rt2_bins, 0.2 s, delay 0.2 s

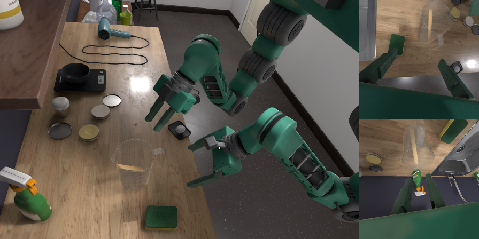R 442 5 244, 52 28 -81, -48 88 0, 32. L 335 116 198, 54 -20 -82, -23 -97 8, 104. Base. Camera 529 439 749, -25 -65 -72, -97 19 16

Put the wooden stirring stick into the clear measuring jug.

1 128 128 128 128 128 128 177 128 128 128 128 128 128 0 128 128 128
